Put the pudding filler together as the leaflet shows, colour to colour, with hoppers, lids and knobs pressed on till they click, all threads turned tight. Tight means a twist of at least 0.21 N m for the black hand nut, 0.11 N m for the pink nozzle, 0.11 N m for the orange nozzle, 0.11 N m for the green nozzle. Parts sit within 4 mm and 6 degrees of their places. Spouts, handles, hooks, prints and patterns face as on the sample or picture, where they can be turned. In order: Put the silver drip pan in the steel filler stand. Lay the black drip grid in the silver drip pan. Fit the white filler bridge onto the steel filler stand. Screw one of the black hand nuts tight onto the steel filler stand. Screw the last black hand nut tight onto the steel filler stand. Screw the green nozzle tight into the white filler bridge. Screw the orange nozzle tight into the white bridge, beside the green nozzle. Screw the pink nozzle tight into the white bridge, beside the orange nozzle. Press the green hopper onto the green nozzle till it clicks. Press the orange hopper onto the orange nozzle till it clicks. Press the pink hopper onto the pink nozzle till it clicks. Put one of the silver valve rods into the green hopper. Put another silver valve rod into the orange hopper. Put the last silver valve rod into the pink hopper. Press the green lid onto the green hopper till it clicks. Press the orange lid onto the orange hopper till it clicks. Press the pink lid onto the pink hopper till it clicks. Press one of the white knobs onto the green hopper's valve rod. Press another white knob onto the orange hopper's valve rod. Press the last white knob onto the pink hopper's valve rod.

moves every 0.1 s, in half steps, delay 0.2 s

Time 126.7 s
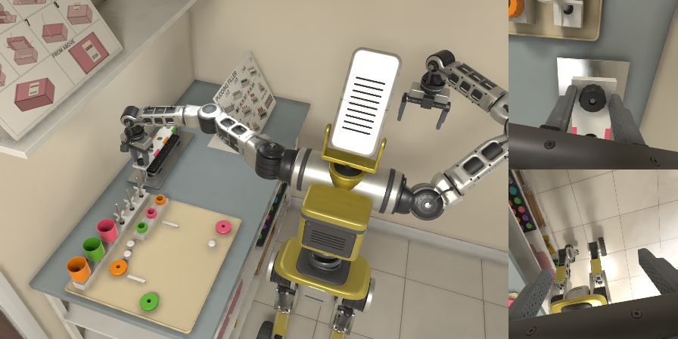C545 R635715519500600500594500466110e674673460 L395789545500600500407500538033e467726534

L498500501500588500500e499494498
L498500501500608500500
L498500501500612500500
L498500501500614500500
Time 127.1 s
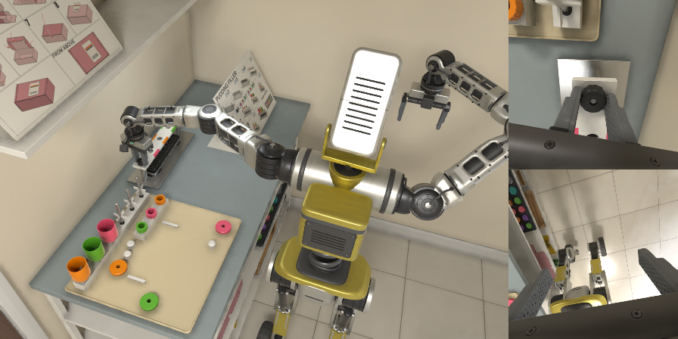C545 R635715519500600500594500466110e674673460 L396789545500600500418500557030e467726534

L498500501500614500500e497496499
L498500501500612500500
L498500501500612500500
L497500503500614500500
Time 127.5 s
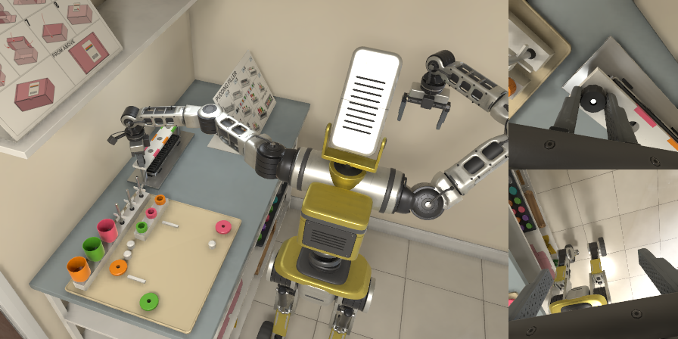C545 R635715519500600500594500466110e674673460 L396789545500600500497500600030e467726534

L497500503500614500500e495496498
L497500503500614500500
L497500503500612500500
L499500503502612499500
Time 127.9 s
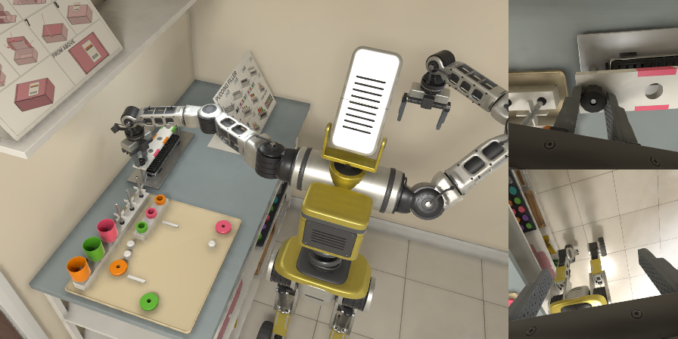C545 R635715519500600500594500466110e674673460 L396789544500600500565500576030e467726534

L499500503502614499500
L499500503500614500500e496494500
L499500503499614498500
L499500503499614498500
